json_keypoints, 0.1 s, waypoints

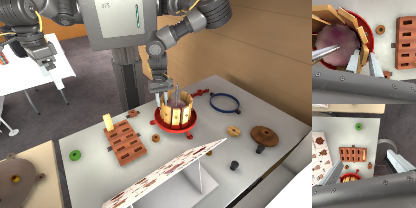R 460 -280 380, 0 0 -100, -84 -54 0, 110. L 430 116 150, 24 0 -97, 0 -100 0, 25. Base. Camera 1011 -44 669, -74 16 -65, 24 97 -3
{"right": {"points": [459.5, -280.0, 500.1, 514.5, -245.1, 380.1, 404.9, -314.9, 380.0]}, "left": {"points": [401.0, 115.5, 266.3, 430.4, 93.4, 149.9, 430.2, 138.1, 149.9]}, "base": [0.0, 0.0, 0.000]}

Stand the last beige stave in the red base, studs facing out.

{"right": {"points": [460.2, -280.7, 499.9, 514.5, -245.0, 379.9, 405.3, -315.4, 379.9]}, "left": {"points": [401.9, 116.3, 266.3, 431.1, 93.1, 150.0, 430.9, 137.8, 149.7]}, "base": [-0.2, 0.0, 0.000]}
